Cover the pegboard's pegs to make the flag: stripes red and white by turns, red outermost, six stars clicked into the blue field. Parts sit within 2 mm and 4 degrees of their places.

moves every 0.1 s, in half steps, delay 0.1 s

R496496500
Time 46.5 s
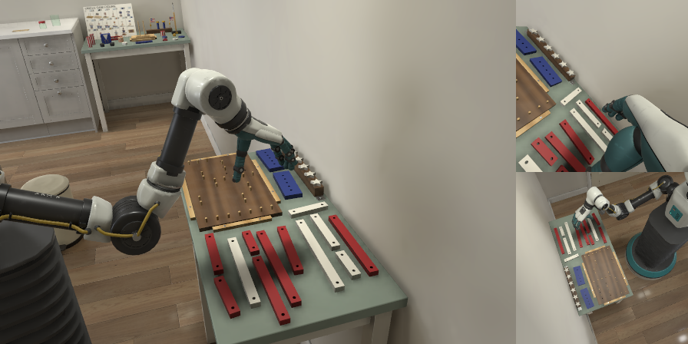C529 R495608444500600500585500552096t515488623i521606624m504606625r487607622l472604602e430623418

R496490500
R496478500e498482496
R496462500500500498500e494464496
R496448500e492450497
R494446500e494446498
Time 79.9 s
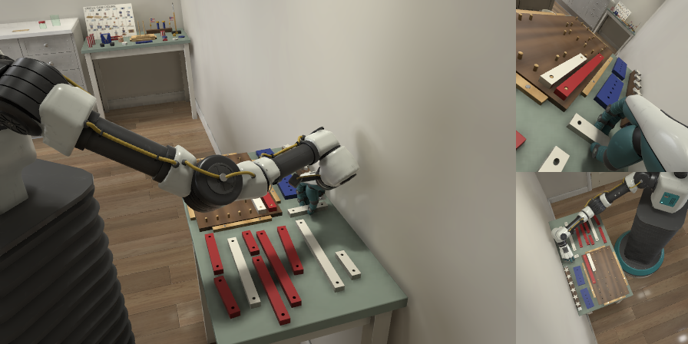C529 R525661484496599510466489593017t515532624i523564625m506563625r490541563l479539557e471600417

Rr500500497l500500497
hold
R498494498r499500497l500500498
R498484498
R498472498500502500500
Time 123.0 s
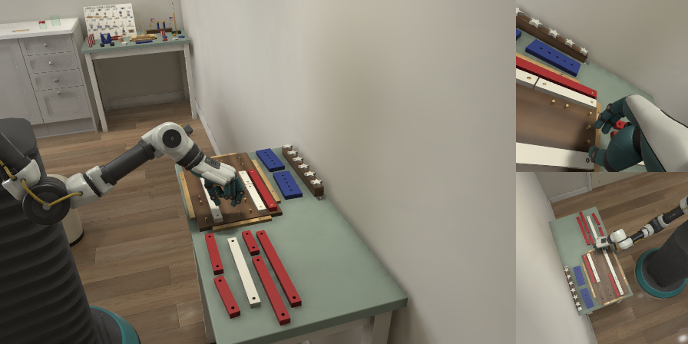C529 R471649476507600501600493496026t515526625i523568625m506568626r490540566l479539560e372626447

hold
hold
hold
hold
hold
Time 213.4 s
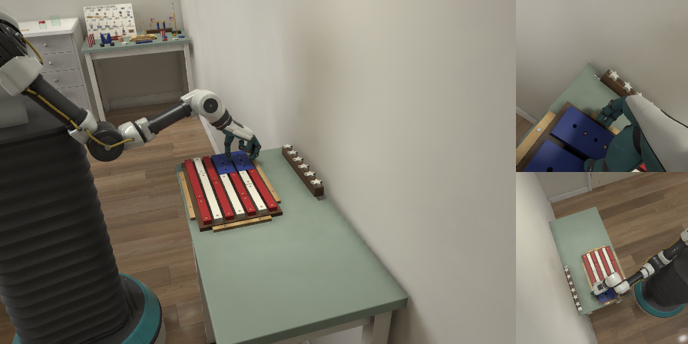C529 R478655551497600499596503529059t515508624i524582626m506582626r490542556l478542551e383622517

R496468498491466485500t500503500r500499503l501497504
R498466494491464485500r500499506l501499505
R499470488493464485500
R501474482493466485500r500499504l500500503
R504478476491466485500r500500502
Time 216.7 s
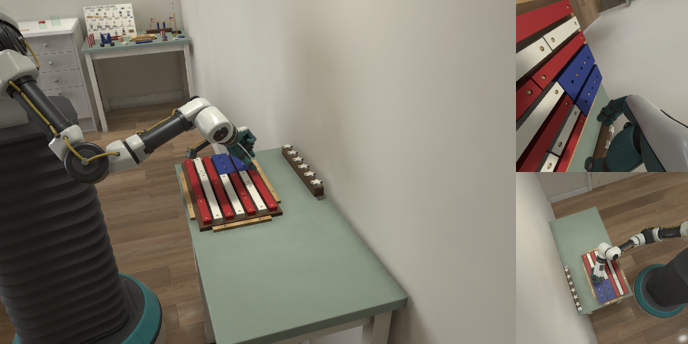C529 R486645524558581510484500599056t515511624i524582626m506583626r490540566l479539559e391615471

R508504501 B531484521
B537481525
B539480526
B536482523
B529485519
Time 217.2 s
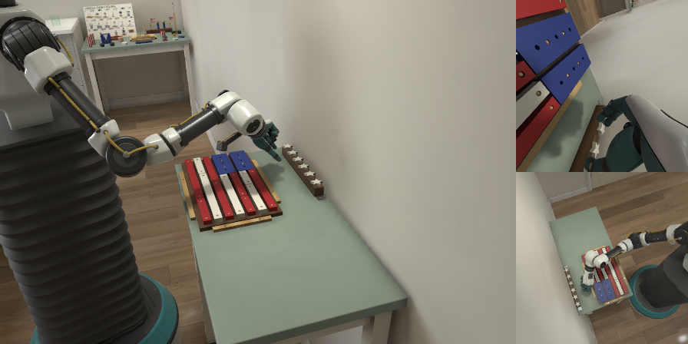C529 R507646538557581514476500597056t515511624i524582626m506583626r490540566l479539559e414615479

B519490513
hold
hold
hold
hold
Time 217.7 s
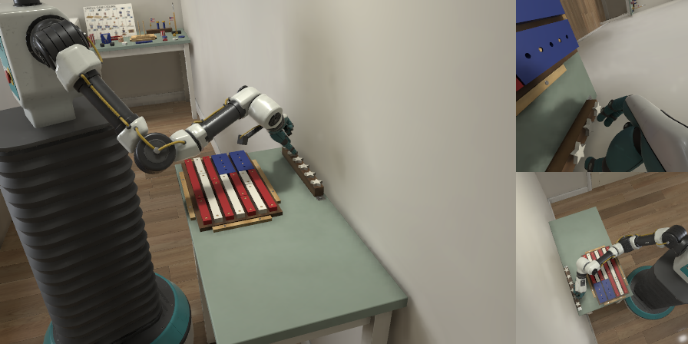C529 R515645547557581516472500596056t515511624i524582626m506583626r490540566l479539559e426615482

hold
hold
hold
hold
hold
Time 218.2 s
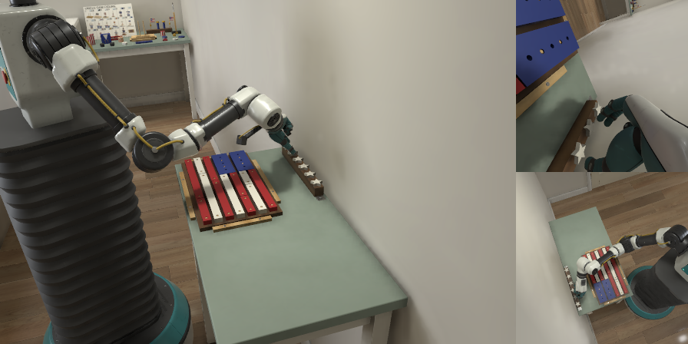C529 R516646546556581516472500596056t515511624i524582626m506583626r490540566l479539559e426615483

hold
hold
Ri499501500m500499499
Rt500495501i498507501m499487494
Rt500487501i495516501m499470479
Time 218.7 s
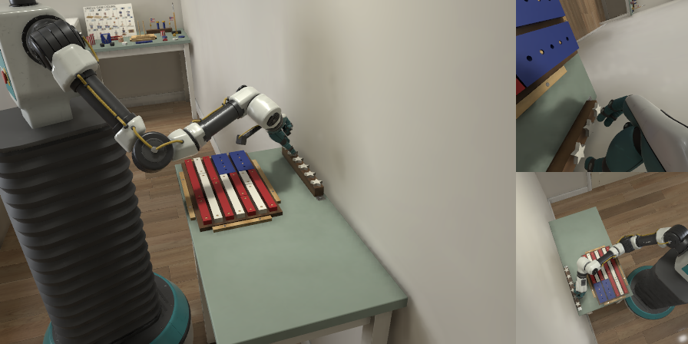C529 R515645546557581516472500596056t515511624i523583626m506582625r490540566l479539559e426615483

Rt500480499i494520498m499465461
Rt500482498i493515497m500475457
Ri496507498m500492473
Ri498505498m501498491
Rm501499495
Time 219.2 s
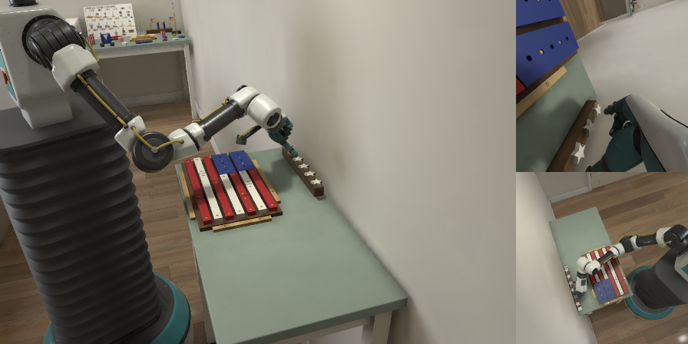C529 R515645546557581516472500596071t515488623i516604624m505544578r490540566l479539559e426615483

Rm501499496
hold
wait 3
R498496500t500502501i499498501
R502496494t500516501i499483499
R505496486i499482498
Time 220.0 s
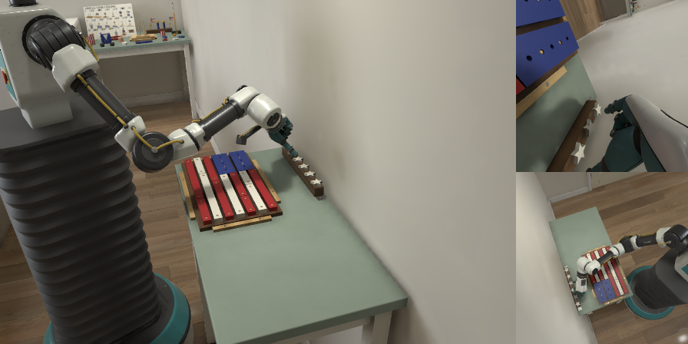C529 R515645546557581516472500596072t515488623i515606624m506544574r490540566l479539559e426615483

R508496479i500486495
R510496473i502487484
R512496469i501489486
R512496467i501490489
R514496467t501504494i501491497
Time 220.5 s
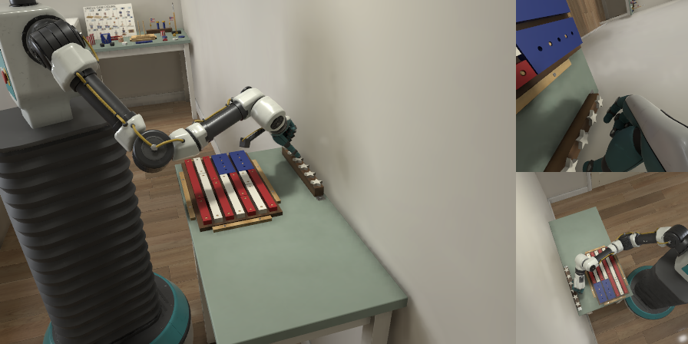C529 R518645541557581516472500596041t515505625i516580614m506544574r490540566l479539559e428612479

R514496467t501510486i501489499
R514496469t501511483i501495500
R514496469t500509487i500496500
R514496469t500509494i500498500
R514496467t501510498
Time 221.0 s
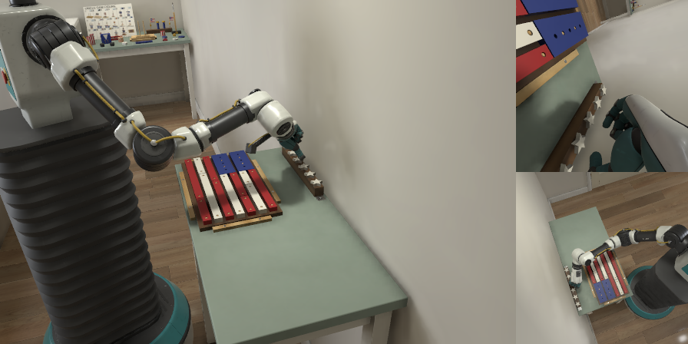C529 R523645531556581517472500596024t516516608i517568608m506544574r490540566l479539559e430608474

R512496469t500502499
R512496467t500502499i501495498m500500498r500500498l500500499
R514496467t500502500i500499500m499500500r500500501l500500501
R514496469i500501500m500500501r500500501l500500501
R514496469t501504500l500500501
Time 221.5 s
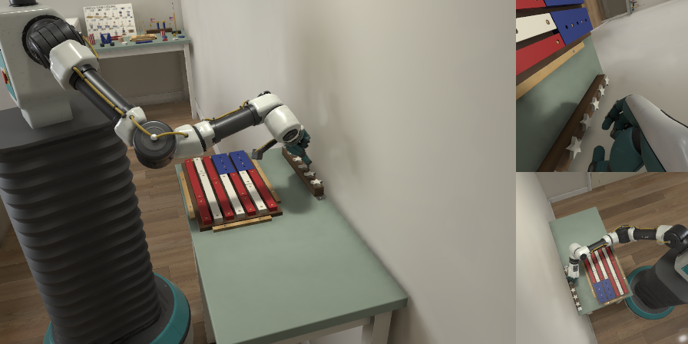C529 R527645522557581517472500596014t516524606i518563607m506543573r490540565l479539559e433603470

R514498467t500502499i500499499m501500500
R512500467t501505498i501494498m500500497r500500497l500500497
R512504469t500501500i500499500m499500500r500500499l501500500
R510510473500498500500i499502501m499500501r500500501
R510514475i499504502m500500502r500500502
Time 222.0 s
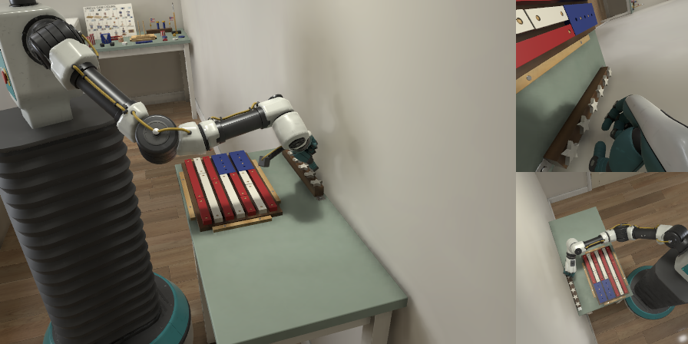C529 R531646514557581517472500596008t517529605i518562606m506543573r490540565l478539558e435600470

R507518481r500500501
R503520488
R500516494
R498510498
R496504500
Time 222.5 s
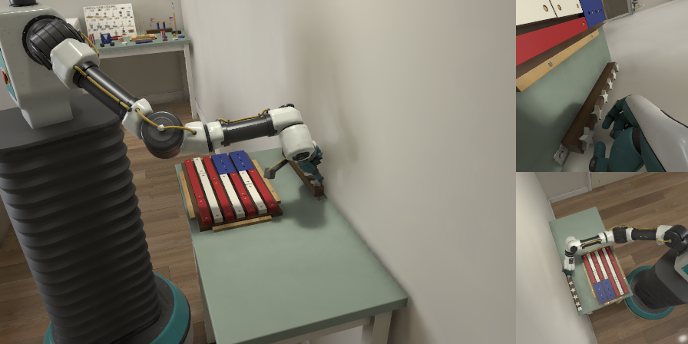C529 R534652509556581517471500596011t517528606i517566608m506543574r490540566l479539560e438599473

hold
hold
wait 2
R496502498
R496508494
R496512496500498500500
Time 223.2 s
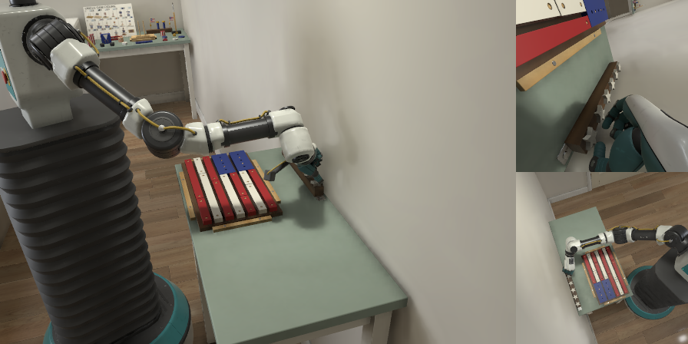C529 R534653509556581517471500596011t517528606i517566608m506543574r490540566l479539560e438599474

R496514498
R496512502
R498508500
hold
R496498500
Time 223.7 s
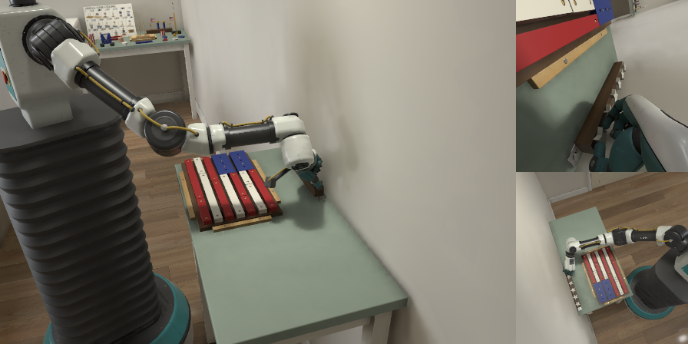C529 R534657508556581518470500596011t517528606i517565608m506543574r490540566l479539560e439599476

hold
Rt501504501i501495500
hold
Ri501495500
Rt500498500i501495500
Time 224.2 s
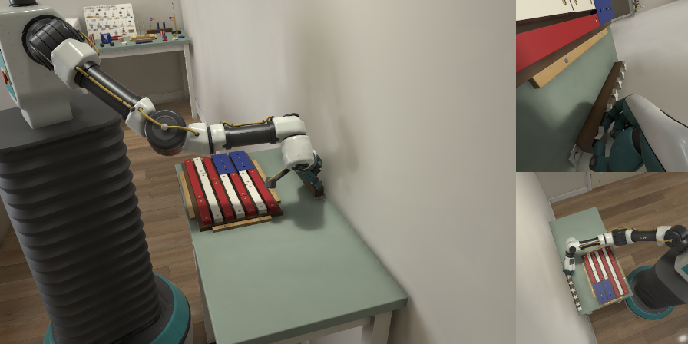C529 R534658508556581518470500596007t518530607i518563608m506543574r490540566l479539560e439599477

Rt501508495i502490495m500500498r500500498l500500499
Rt502519489i504482488m500500497r500500497l500500497
Rt503528483i505477482m500500497
Rt502523487i504480486m500500497r500500497l501500497
Rt502518490i504484490m500500497r500500497l501501497
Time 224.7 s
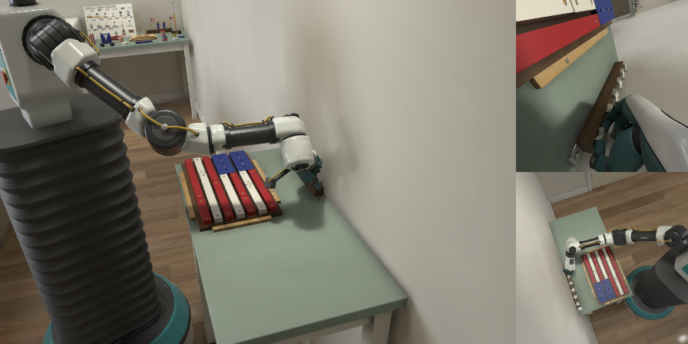C529 R534658508556581517470500596005t518531606i518560607m506543572r490540564l479539558e439599477

Rt502514493i503487493m500500497
Rt501511494i502489494m500500497r500500497l500500498
Rm500500497l500500498
Rt501513492i501486491m500500497r500501497l500500498
R496490502t501510494i502489493m500500497r500501497l500501498
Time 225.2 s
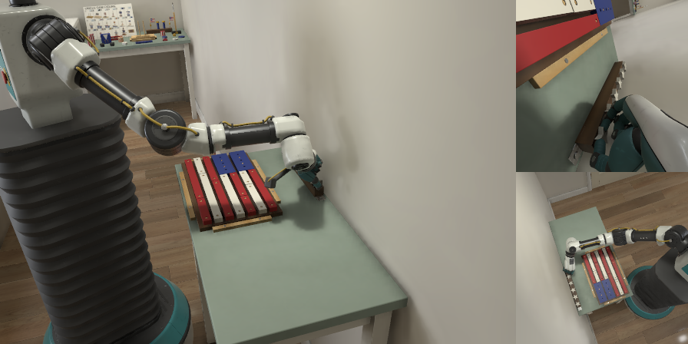C529 R534658508556581517470500596005t518532606i518561608m506543567r490540560l479540554e439599476

R496480500t501513493i501486491m500500497l500501498
R494474500t502516491i498483489m500501498r500501498
R496462500i503484490m500501498l500501499
R494462504t501513493i503486492l500501499
R491462509t501510495i502489494m500501499r499501499
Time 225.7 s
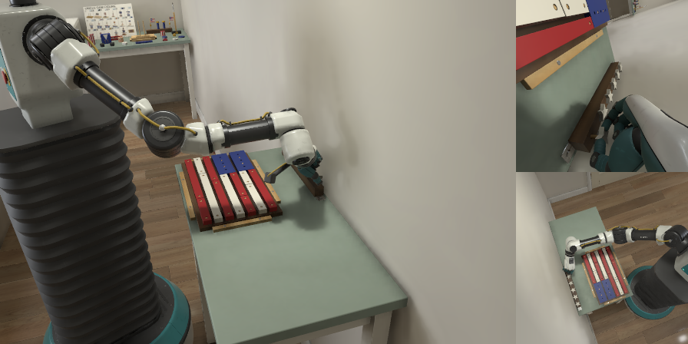C529 R534653508556581517470500596005t518533606i518561607m506544563r490542556l478541551e438599473

R475468518
R457476535500500502500r499501499
R440486553500500504500
R425492568500500504500
R416496577500498504500
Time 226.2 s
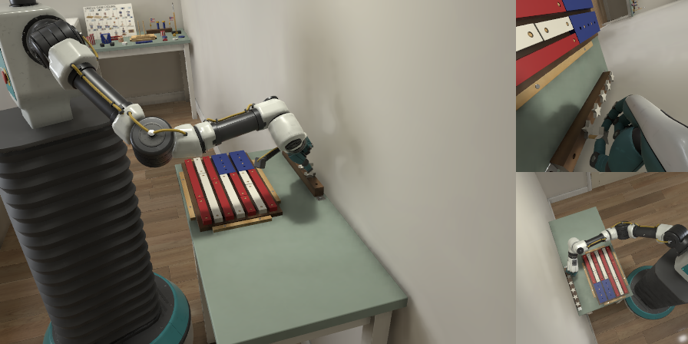C529 R526646515555582517471500596005t518533606i518561607m506545562r490543556l478542551e432600465

R416496577500498504500
R416496579500498504500
R416498577500500504500
R418498576500500504500i502488494
R418498576500498504500t500510495
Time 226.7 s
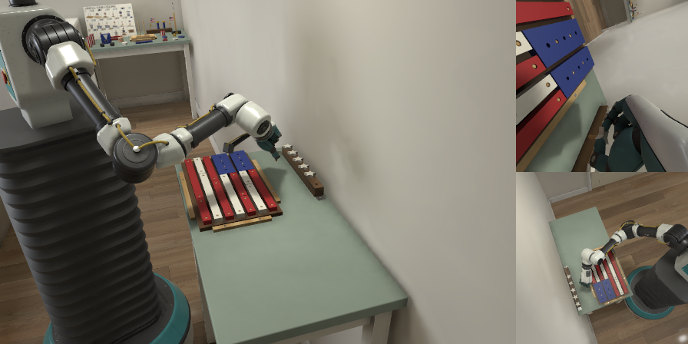C529 R503646535552584517470499595005t518533606i518561607m506545562r490543555l478542550e421609462

R418496576500498504500
R416498577500498504500
R421500572498500504500
R435506563498500504500
R452514548500498504500
